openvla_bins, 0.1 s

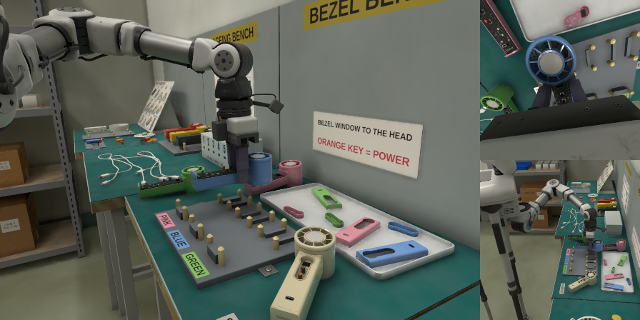R -3 29 666, 5 96 27, 40 22 -89, 33. Base. Camera 290, -4 -97 -26

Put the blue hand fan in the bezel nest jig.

125 136 117 128 126 128 49 128 128 128
